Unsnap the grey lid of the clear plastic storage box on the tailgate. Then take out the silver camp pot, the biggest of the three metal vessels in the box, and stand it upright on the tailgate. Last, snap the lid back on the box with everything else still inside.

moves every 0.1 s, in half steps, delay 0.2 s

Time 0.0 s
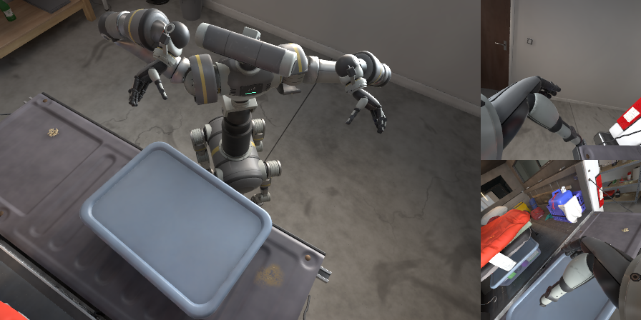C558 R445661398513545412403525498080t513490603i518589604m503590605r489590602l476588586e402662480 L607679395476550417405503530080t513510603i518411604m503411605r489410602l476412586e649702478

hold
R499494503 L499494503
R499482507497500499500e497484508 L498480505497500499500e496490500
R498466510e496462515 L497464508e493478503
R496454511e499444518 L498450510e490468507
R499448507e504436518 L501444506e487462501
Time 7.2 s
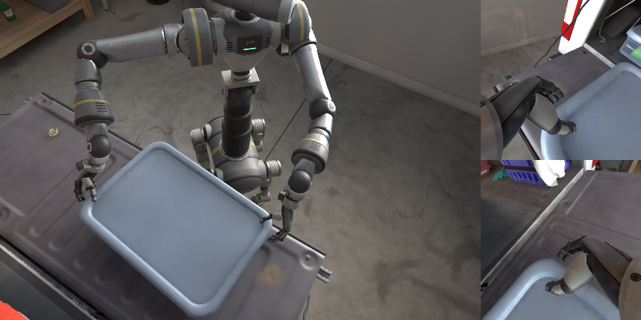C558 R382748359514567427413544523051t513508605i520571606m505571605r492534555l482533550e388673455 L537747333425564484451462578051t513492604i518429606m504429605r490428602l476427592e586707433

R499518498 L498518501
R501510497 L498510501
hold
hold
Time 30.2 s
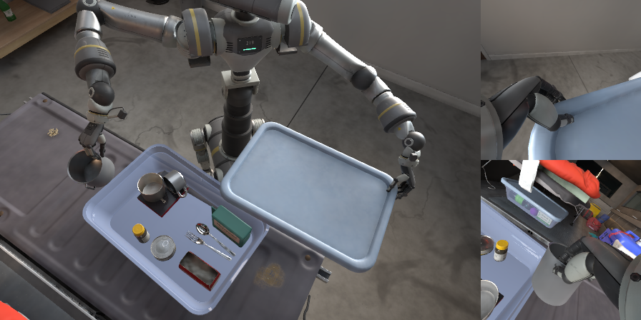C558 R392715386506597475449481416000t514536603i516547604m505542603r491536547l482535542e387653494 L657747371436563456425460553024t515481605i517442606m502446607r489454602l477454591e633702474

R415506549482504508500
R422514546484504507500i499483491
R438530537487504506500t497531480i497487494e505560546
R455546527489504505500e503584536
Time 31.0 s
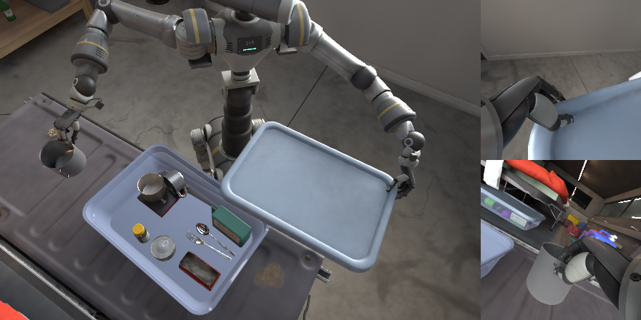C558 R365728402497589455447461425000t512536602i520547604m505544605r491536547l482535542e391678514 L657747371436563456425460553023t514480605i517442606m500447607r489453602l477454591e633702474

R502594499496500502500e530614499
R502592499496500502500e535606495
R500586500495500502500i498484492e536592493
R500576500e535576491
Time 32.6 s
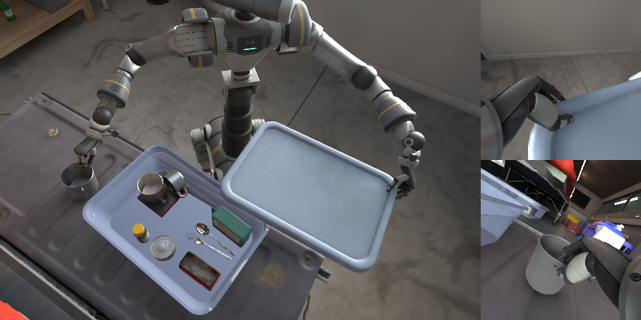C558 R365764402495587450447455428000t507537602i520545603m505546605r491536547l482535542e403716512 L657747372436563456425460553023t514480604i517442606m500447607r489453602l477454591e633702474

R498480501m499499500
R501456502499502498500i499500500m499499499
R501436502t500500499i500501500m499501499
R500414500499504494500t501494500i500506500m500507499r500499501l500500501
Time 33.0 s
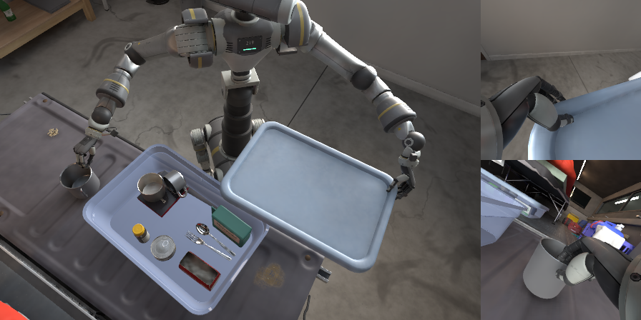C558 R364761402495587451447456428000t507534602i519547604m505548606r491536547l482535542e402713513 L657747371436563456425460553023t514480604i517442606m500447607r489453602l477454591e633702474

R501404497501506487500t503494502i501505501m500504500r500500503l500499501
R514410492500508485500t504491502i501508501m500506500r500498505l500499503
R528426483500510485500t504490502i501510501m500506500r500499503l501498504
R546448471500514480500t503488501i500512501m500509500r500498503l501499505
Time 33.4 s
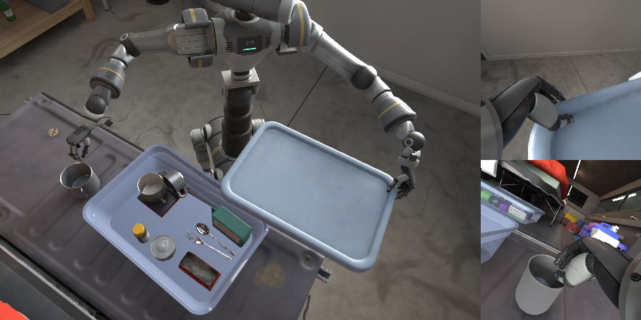C558 R365742402499587451441460430009t509530603i519552604m505552605r491536549l482534543e398703515 L657747371436563456425460553023t514480604i517442606m500447607r489453602l477454591e633702474

R562466461499516478500t501487501i500512501m500511500r500499503e504540465
R575482453499516478500t501488500i500512500m500511500l500500503e506552454
R585490449499518478500t500489500i500510500m500510500e494532443
R588496447500518476500i500505500r500500502e485512437
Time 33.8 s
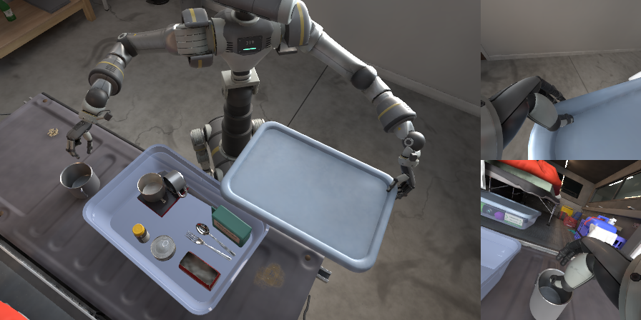C558 R376732395506586450429469437035t512516604i520566606m505563605r492533553l482533549e398710509 L657747371436563456425460553023t514480604i517442606m500447607r489453602l477454591e633702474

R588498447500518476500i500501500e486512430
R589498449498518477500i500498500e492518424
R591496453499518478500e493512422
R587498463500516480500i500499500e484484426
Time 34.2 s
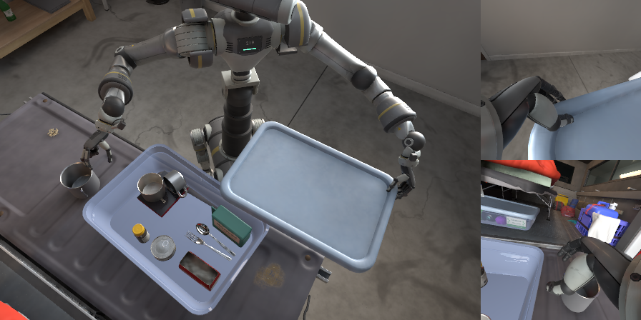C558 R396731383514584448417482448051t512508604i520572605m505571605r492533555l482533550e396713494 L657747372436563456425460553023t514480604i517442606m500447607r489453602l477454591e634702474

R581498470500516480500e465438426
R578498478498516481500e447376416
R580500482499516483500e455348400
R587504485500516480500e483356383
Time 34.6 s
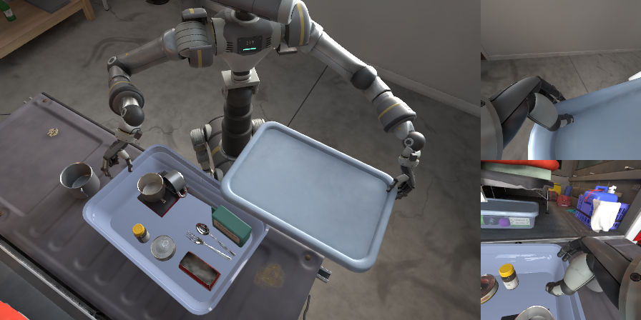C558 R414730375520581445409495459051t512507604i520571605m505571605r492533556l482533550e388700477 L657747371436563456425460553023t514480604i517442606m500447607r489453602l477454591e633702474

R592502490500518480500e509380378
R599502497500518480500e531404379
R599500501498518481500e544432384 Le501500502
R603504509501520482500e553462393 Le500500500
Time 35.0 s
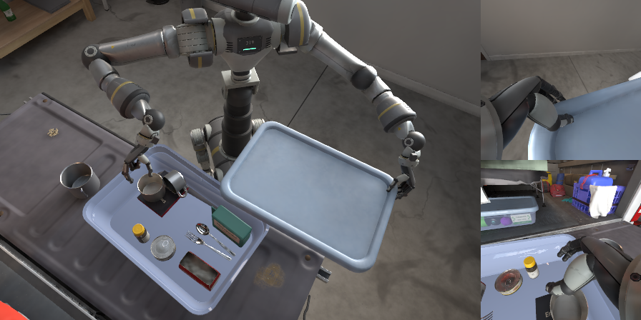C558 R433731373523578442405506471051t512507604i520571605m505571605r492533556l482533550e389673451 L657747371436563456425460553023t514480604i517442606m500447607r489453602l477454591e633702474

R603504515501520482500e559486401 Le500496500
R603504520499518483500e564498408
R603504524499518483500e570498412
R602504527499520483500e583498412
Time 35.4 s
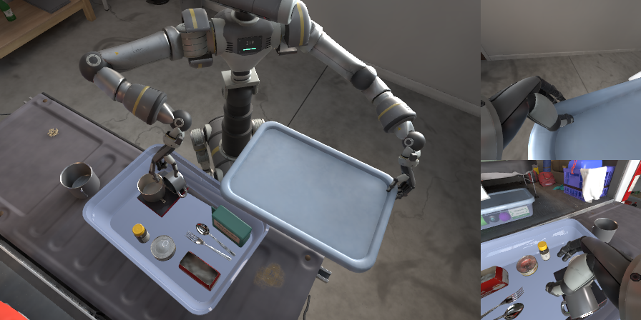C558 R455731375525575438403519485051t512507604i520571605m505571605r492533556l482533550e401669429 L657747371436563456425460553023t514480604i517442606m500447607r489453602l477454591e633702474

R602504527499520483500e592496417
R604504526500518485500e602500424
R604504526500518485500e604508434
R600504527500518485500e598512445
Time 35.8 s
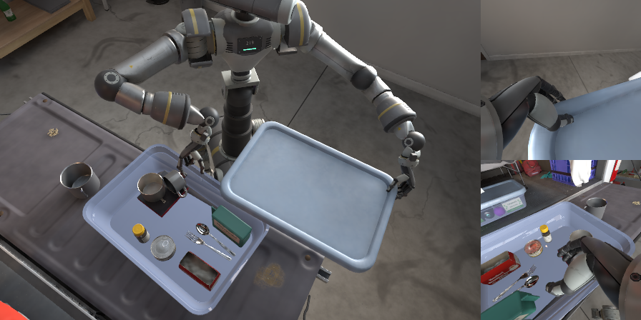C558 R478732380524571434405531498051t512507604i520571605m505571605r492533556l482533550e421668411 L657747371436563456425460553023t514480604i517442606m500447607r489453602l477454591e633702474

R590504525500518485500e593516458
R577502520501514487500e578502469
R552502514500510491500e559488480
R528500509500506496500e537488490
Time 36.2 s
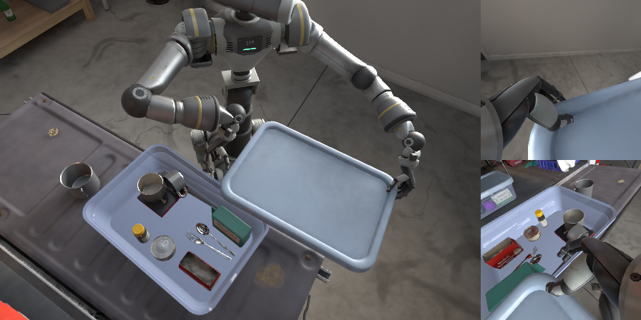C558 R498733386523568431409541511051t512507604i520571605m505571605r492533556l482533550e441670401 L657747371436563456425460553023t514480604i517442606m500447607r489453602l477454591e633701474

R511500504
hold
hold
Lr501505498l499500500
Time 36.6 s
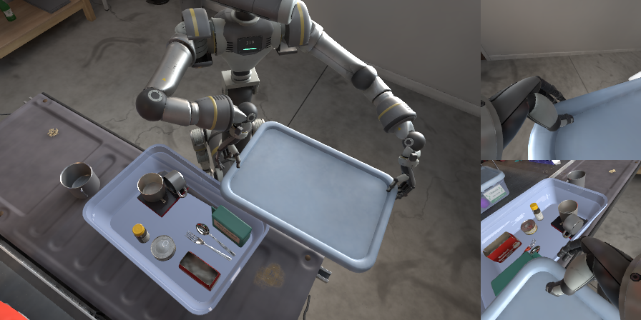C558 R504733387522568430411544514051t512507604i520571605m505571605r492533556l482533550e446669400 L657747372436563456425460553023t514480604i517442606m500447607r489453602l477454591e633701474

R500502500
R502506499
R501514497 Ll501501500
R501522497
R502532499
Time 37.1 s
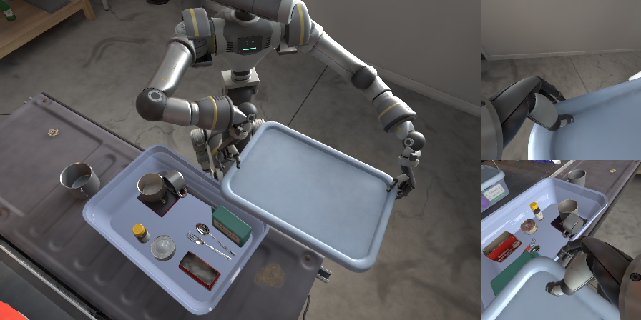C558 R504734387522568430411544514051t512507604i520571605m505571605r492533556l482533550e446670400 L657747372436563456425460553023t514480604i516442606m500447607r489453602l476454591e633701474

R503540501
R503542501
R502538499
R502530499
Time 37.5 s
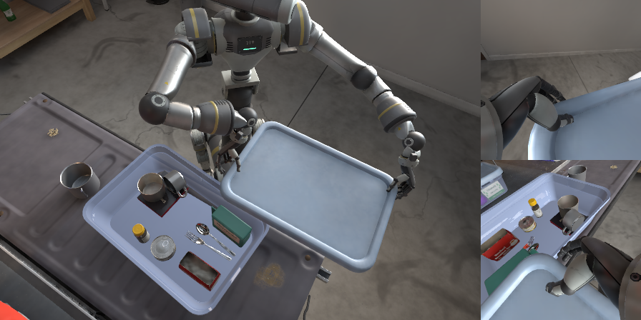C558 R505741387522568430411544514051t512507604i520571605m505571605r492533556l482533550e448675399 L657747371436563456425460553023t514480604i516442606m500447607r489453602l477454591e633701474

R502522499
R502512499
hold
hold
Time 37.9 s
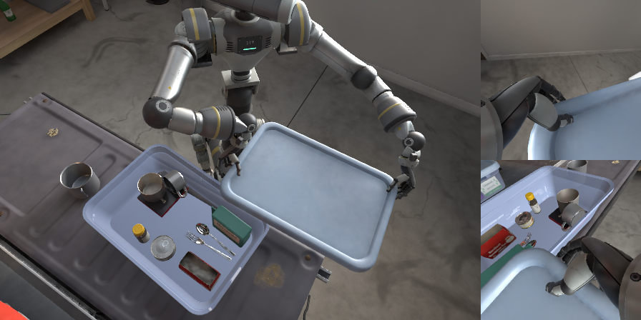C558 R505747387522568430411544514051t512507604i520571605m505571605r492533554l482533550e449678399 L657747372436563456425461553023t513480604i517442606m500447607r489453602l477454591e633701474

Rt500504500i500497500m500497500
Rt500506500i500495500m500495500
Ri500495500
Rt500505500i500495500m500495500
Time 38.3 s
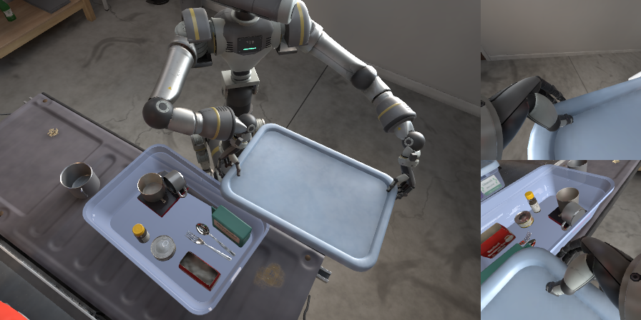C558 R505747387523568430411544514046t512510604i520569605m505569605r492534554l482533550e449678399 L657747371436563456425461553023t513480604i517442606m500447607r489452602l477454592e633702474

Rt500504500i500498500m500495500
Rt500504500i500501500m500501500
Rt500504500i500501500m500501500
hold
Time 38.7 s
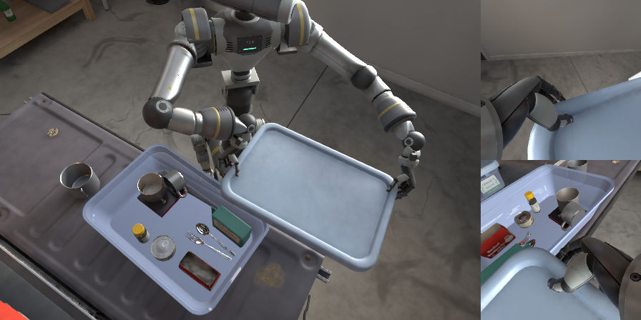C558 R505747387522568430411544514038t512516604i520567605m505566605r492534554l482533550e449678399 L657747372436563456425461553023t513480604i517442606m500447607r489452602l477454592e633702474

Rt500503500
R501502497t500503500 Lt498456477l500501500
Ri500497500m500498500r500500501
Rt502520494i499489498m500489497r500500499l500500499
Rt504535486i498481496m500482494r500500498l501500498
Rt505540480i498478494m499479492r500500498
Rm499481493r500500498l501500498
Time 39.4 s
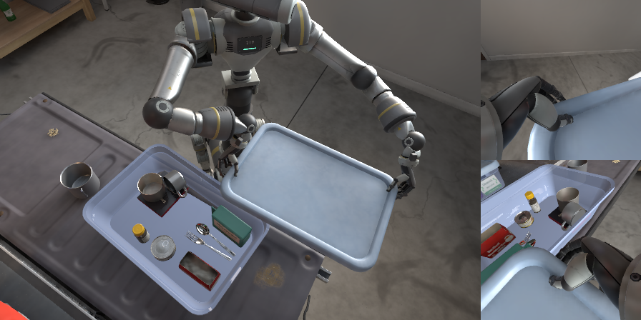C558 R505747387522568430411544514031t513520604i520564605m505564605r492534553l482533549e449678399 L657747372436563456425461553023t513480604i517442606m500447607r489452602l476454592e633702474

Rt505540479i498477494m499479492r500500498l500500498
Rr500500498
Rt504539479r500500498l500500498
hold
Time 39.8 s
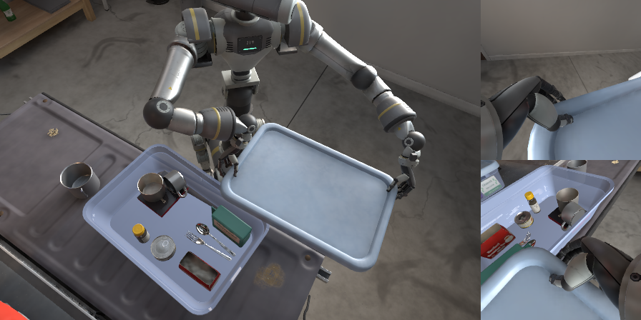C558 R505747387522568430411543514029t513522604i520564605m504563604r492534551l482533547e450678399 L657747372436563456425461553023t513480604i517442606m500447607r489452602l476454592e633701474

R497498499t504539480i498476493r500500498l500501498 L498498501
R496492500 L496490500
R488480499 L489480496
R479466496501498497500t503538480r500501498l500501499 L479468492503502497500
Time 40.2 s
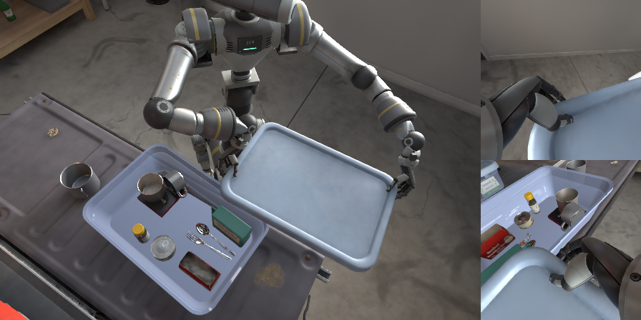C558 R505747387521568430411543515029t514522604i520565605m503563605r492534549l482534545e449678399 L657747372436563456425460553023t514480604i516442606m500447607r489453602l476454592e634701475

R459460492 L461466487
R435472487 L436476478503504497500
R414486484502498499500e414476534 L414488470503504497500
R403494480502500499500e401480544 L405496464503504497500
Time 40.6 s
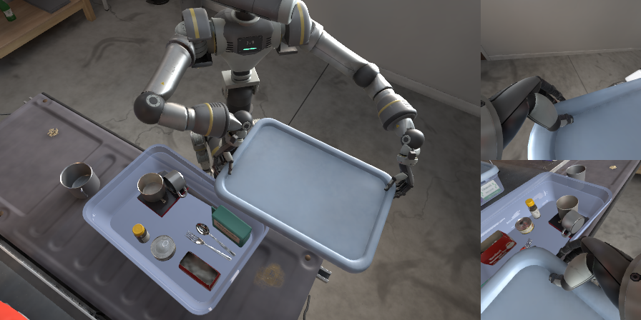C558 R496740385521569430411543516028t514522604i521565605m502561605r492535547l482535544e439673402 L648741369435563458426459553023t514481605i516442606m500447607r489453602l476455592e635699475

R401496479e399484554 L402498463
R401498481499498498500 L401498465500504496500
R401498481499500498500t501538480i497474493m502481492r499501500l500501499 L401498465500504496500
R401498481 L401500465501504497500
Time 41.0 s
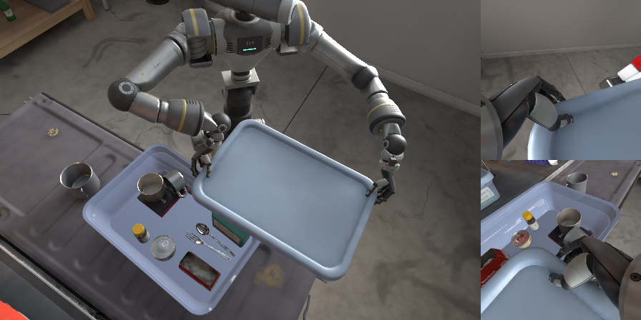C558 R475740381520570431412543518028t514522604i521565605m502561605r492535547l482535543e419669412 L627740361435564460426459554023t514481605i516442606m500447607r489453602l476455592e633700471

R402498478 L402500463500504496500
R403498480499498498500 L402500463500506496500
R401498481499500498500 L401500465e462518455
R401498481498500501500 L401500465
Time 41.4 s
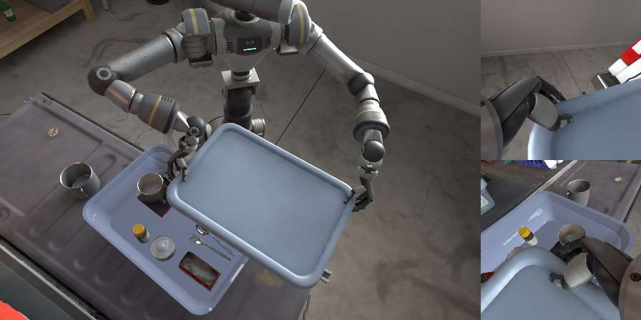C558 R455740376519570431412543520028t514522604i521565605m503561605r491536547l481536543e402670428 L605740353434564461428459555023t514481605i516442606m500447607r489453602l476455592e627703463

R401498479 L401500465500504496500
R402498478497498499500t500538480 L403500465
R403498480 L403500465500504496500
R403498480500500500500 L403500465499504498500
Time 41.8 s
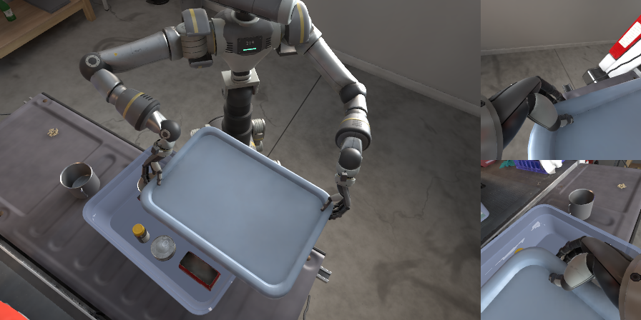C558 R433740371517570430413543522028t514522604i521565605m503561605r491536547l481536543e392673444 L584740346433564463429459557023t514481605i516442606m500447607r489453602l476455592e617706453

R403498480 L401500465499504498500
R403498480497498499500 L403498465500504496500
R403498480497498499500t499538481 L404498466500504496500
R406498481 L405500468500504496500
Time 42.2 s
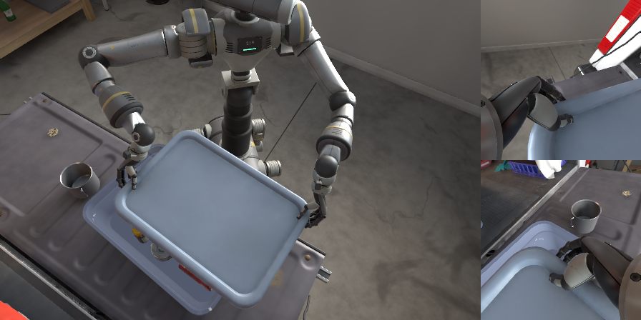C558 R413739367516570430413543524028t514522604i521565605m503561605r491536547l481536543e388675455 L562740338432564464430459558023t514481605i516442606m500447607r489453602l476455592e605706442

R415500481498500501500 L414502469500504496500t498455477r501504499l501500500
R430504485 L429506475
R449506490 L451508483
R471506493 L472506491r501505498l503501499
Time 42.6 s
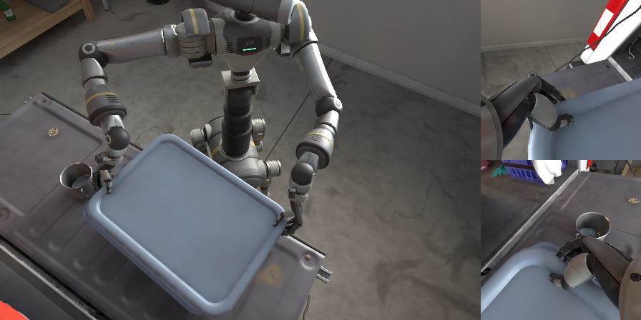C558 R394740363514570430413543525028t514522604i521565605m503561605r491536547l481536543e387676459 L544741332432565465431459559023t514481605i516442606m500447607r489453603l477454592e590705434

R486504498t498538481m502481491 L489506494498502496500
hold
Ll501500500
L503500501l500499500
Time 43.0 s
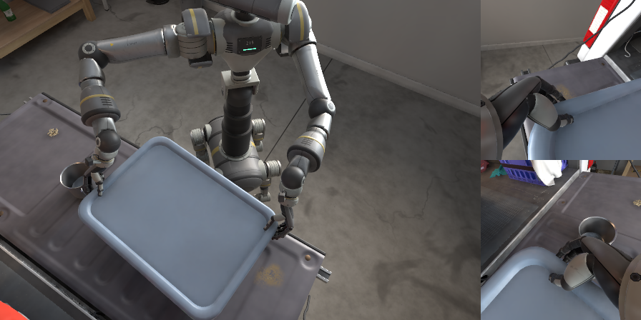C558 R390741362514570430413543525028t515522604i522565605m505562606r491536547l481536543e387676459 L539742330432564465431459560023t514481605i516442606m500447607r489453602l478455591e586705432

hold
R500500500 L503502503
R502506499496496500500 L503508503497502497500
R503510501494496501500 L505514502495502498500l499500500
R503510501497494503500 L503520503
R501508502t497538481 L503522501499500498500
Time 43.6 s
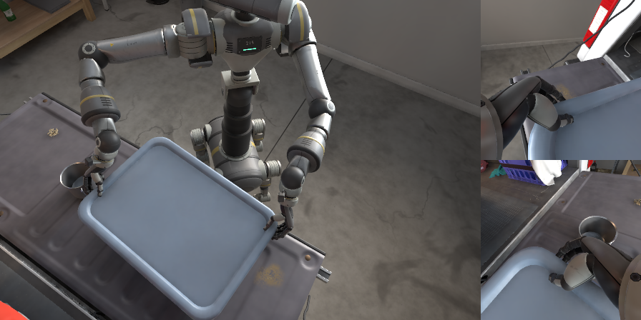C558 R390742362514568428414544525028t515522604i522565605m505562606r491536547l481536543e387676459 L539743330431563464431460560023t514481605i516442606m500447607r489453602l478454591e587706433

R500508500500496504500 L503524501502500499500
R500506500 L503522501502502499500
R501504502501496502500 L502516499
L500508500501502497500
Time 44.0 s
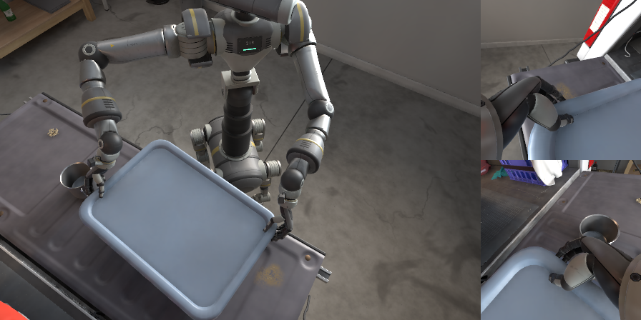C558 R390744362512569428413542525028t515522604i522565605m505562606r491536547l481536543e387676457 L540748331430562464432458560023t514481605i516442606m500447607r489453602l477454591e586708434

L501504502
hold
hold
R495500504 L497502503
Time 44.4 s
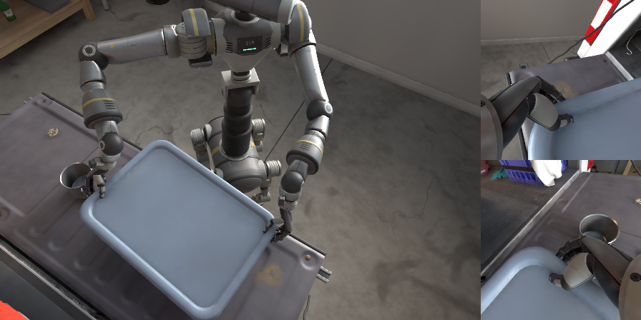C558 R390745362512569429413541525028t515522604i522565605m505562606r491536547l481536543e387676457 L540750331430562465432457560023t514481605i516442606m500447607r489453602l477454591e585709434

R490500507t496538481 L492502506
R485498511501496502500 L487504510
R483500512 L485504511
R487504510 L489502509
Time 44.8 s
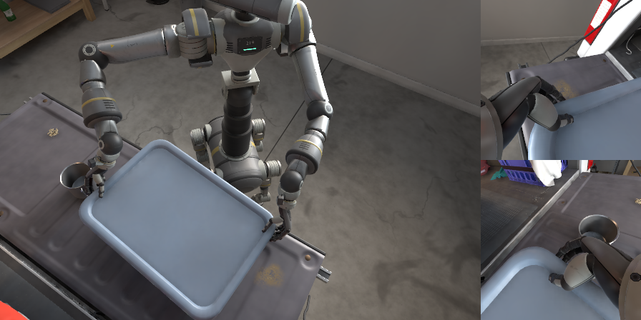C558 R389745363512569429412541525028t515522604i522565605m505562606r491536547l481536543e387676458 L538750332430562465432457560023t514481605i516442606m500447607r489453602l477454591e586709434

R493510508497494499500 L495500504498500496500
R497516503497494497500 L499500503498500495500
R499522503497496497500 L500498500497502493500
R498520501 L500498500497502493500
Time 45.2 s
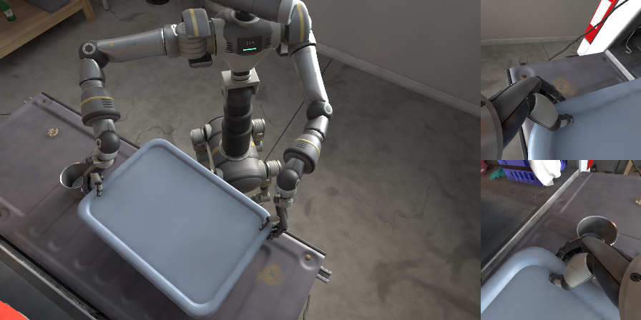C558 R387747364513569428413542525029t514522604i522565605m505562606r491536547l481536543e386676460 L536751333430562464432458560023t514481605i516442606m500447607r489453602l477454591e586710435

R499516503497496499500
R501508502
hold
R500500500 L502498499500502496500
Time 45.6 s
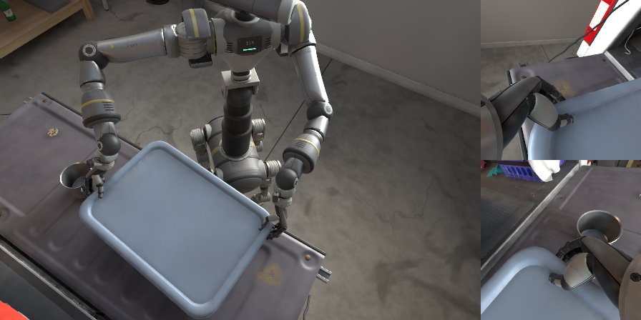C558 R387751364514567427414544524029t514522604i522565605m505562606r491536547l481536543e387676459 L536751333431563463431460561023t514480605i516442606m500447607r489453602l477454591e586710435

hold
hold
R499498503 L500500500
R499500503 L497500499
R499504503 L498504501
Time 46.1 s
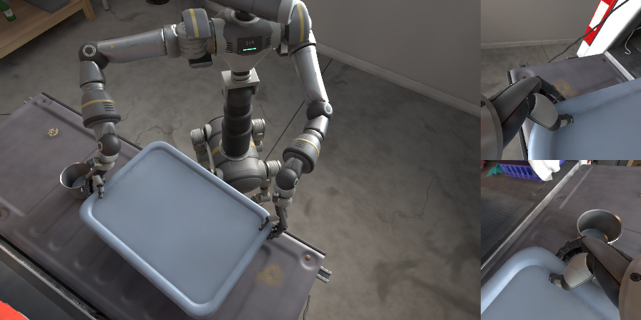C558 R387751364514567427414544524029t514522604i522565605m505562606r491536547l481536543e387676459 L536751333432563463431460561023t514481605i516442606m500447607r489453602l477454591e586710434

R499510503 L500510500
R501514502t495538481i495474492 L500516500
R501518502 L500520500500502496500
R500520500 L500520500
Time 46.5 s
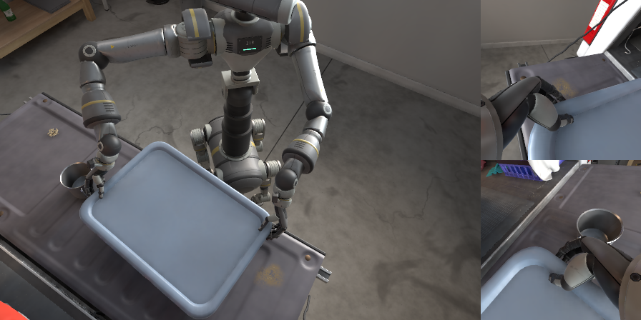C558 R387752365514567427414544524029t515522604i522565605m505561606r491536547l481536543e387676458 L536751333431562463431461561023t514481605i516442606m500448606r489453602l477454591e585710434

L500520500
Rt504539479i498476494m499481491
hold
R501516502 L500516500
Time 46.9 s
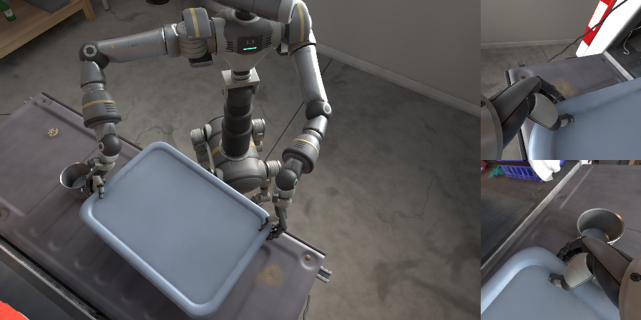C558 R387752365514566426413544523029t515522604i520565605m505561605r491536547l481536543e387676458 L536752333431562463432461562023t515481605i516442606m500448606r489454602l477454591e585711434

R500506500t501539479m500484493 L500510500
R499500498t499531486i497482496m500488495 L500504500t500465486i500524491m504516492r500502499l501501500
Rt499511497i499494499m500496498 L500502500t498487497i500509498m502505498r500501500l500501500
R500500500t500499500i500499500m501500500 Lt500501500i500499500m500501500r501500500l500499500
